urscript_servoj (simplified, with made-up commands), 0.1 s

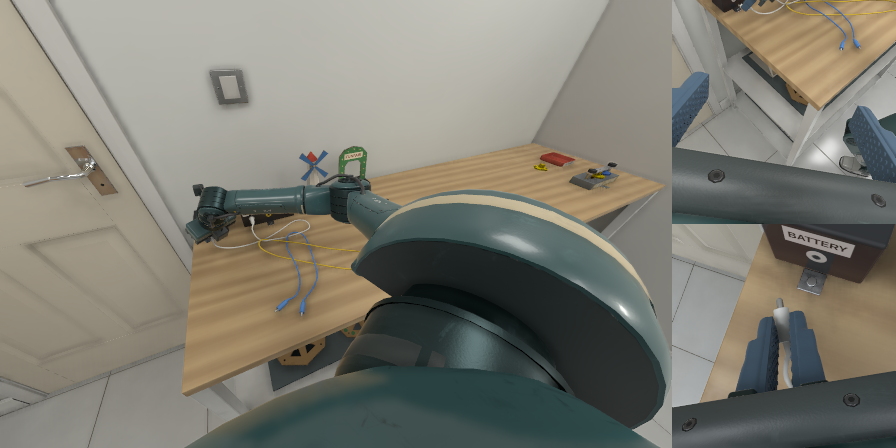R joints 66 40 -72 77 -133 58 43, 662 -258 51, 60 0 -80, -1 -100 0, 11. L joints 50 47 -11 105 -72 91 -38, 449 199 328, 18 -84 -52, -98 -14 -12, 110. Torso joints 360. Base. Head -55 39. Camera 78 -70 499, 44 -63 -63, -82 -57 0
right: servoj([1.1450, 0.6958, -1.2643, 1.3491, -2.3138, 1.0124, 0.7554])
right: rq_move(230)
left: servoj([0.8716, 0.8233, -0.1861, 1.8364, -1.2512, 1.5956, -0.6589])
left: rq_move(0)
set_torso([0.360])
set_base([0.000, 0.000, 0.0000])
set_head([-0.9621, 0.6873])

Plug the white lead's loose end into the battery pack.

right: servoj([1.1579, 0.6547, -1.2577, 1.3399, -2.4001, 1.1156, 0.9316])
right: rq_move(255)
set_base([0.000, 0.000, 0.0002])
